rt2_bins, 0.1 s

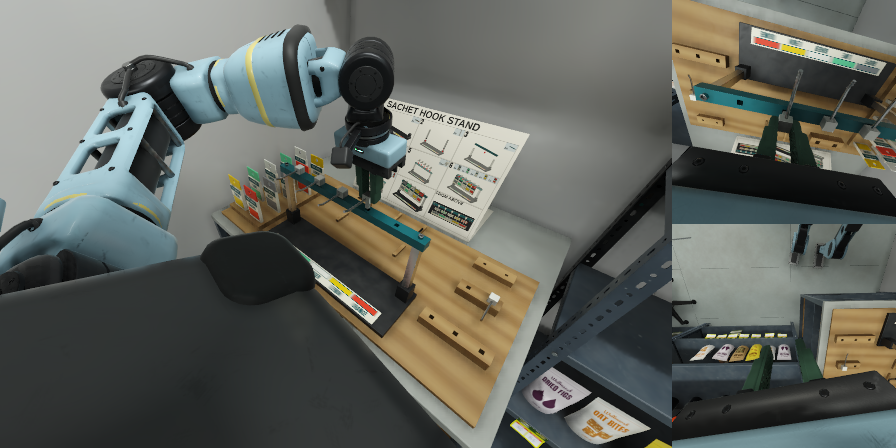R 392 -164 1149, 0 0 -100, -34 94 0, 32. L 439 349 1099, 16 2 -99, -13 99 0, 17. Base. Head 51 41. Camera 130 66 1388, 47 58 -66, 78 -63 0

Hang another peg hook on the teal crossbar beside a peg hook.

0 128 128 128 128 128 128 180 128 128 127 129 127 128 255 128 128 128 128 128
